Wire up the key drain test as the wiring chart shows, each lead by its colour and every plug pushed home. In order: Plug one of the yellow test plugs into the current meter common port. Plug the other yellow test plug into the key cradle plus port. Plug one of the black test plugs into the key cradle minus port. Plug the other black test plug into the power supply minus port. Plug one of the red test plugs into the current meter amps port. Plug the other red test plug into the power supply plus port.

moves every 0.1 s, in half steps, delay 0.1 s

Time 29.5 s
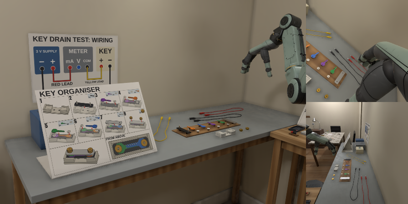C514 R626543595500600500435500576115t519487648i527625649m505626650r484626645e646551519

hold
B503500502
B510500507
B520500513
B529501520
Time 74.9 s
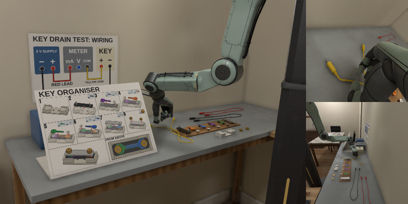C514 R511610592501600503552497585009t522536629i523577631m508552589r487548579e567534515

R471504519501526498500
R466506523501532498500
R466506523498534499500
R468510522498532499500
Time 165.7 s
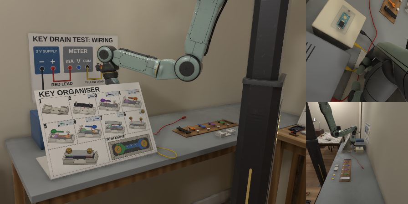C514 R454588548454583469580554526009t522537629i524576630m508552589r487549580e540534525

R573492568502520505500
R575496569506522502500
R576500569507522498500
R576504569507524494500
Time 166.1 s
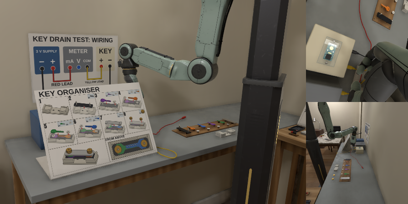C514 R470586563447582479581557514009t522537629i524576630m508552589r487549580e550535522

R577508568507524492500
R578514566506524489500
R578518566505526487500
R577518568506528485500
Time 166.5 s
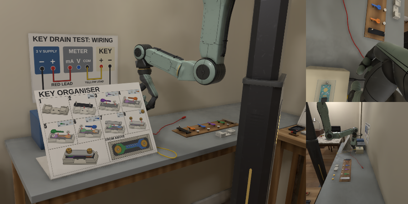C514 R488589579448585491586552501009t522537629i524576630m508552589r487549580e553535520

R575520569504526484500
R572520570504526484500
R572520570503526482500
R571520572502526484500
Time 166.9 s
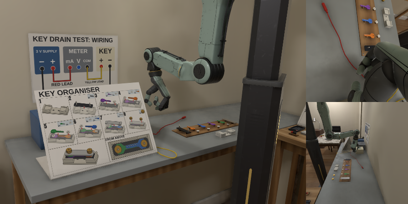C514 R505593594457590502589543484009t522537629i524576630m508552589r487549580e550535525

R571518574502526484500
R571520574500526483500
R570520576498526482500
R570522576497526484500
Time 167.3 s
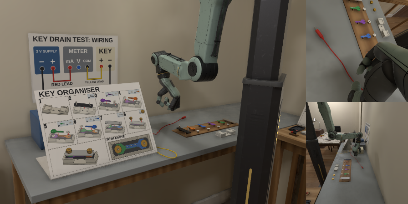C514 R521598610468594509588533467009t522537629i524576630m508552589r487549580e546533536

R566524574497526484500
R562526568497524484500
R555526559496520488500
R543530546497514490500
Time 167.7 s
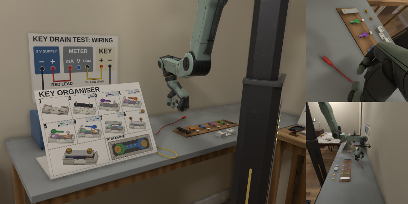C514 R537604627481598510583522448009t522537629i524576630m508552589r487549580e544529552

R527532530498510493500
R513526516500506494500
hold
R502502501
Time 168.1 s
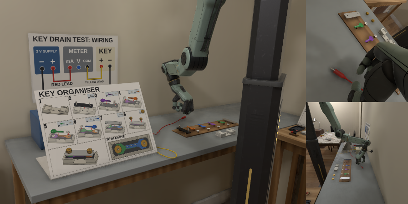C514 R541609632485598510581518444009t522537629i524576630m508552589r487549580e543526559

hold
hold
R511506517
R521516534
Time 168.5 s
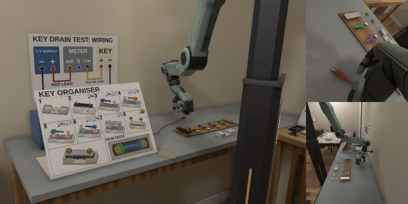C514 R542610632485598510581518444009t522537629i524576630m508552589r487549580e543526560

R518524530
R511528517
R506524507
R502518501
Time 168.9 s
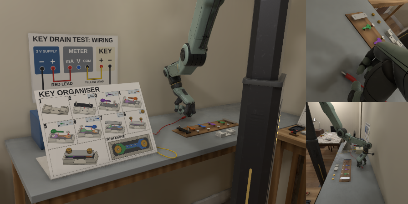C514 R545615638485598510581518444009t522537629i524576630m508552589r487549580e543522568

R501514498
R500512500
hold
hold
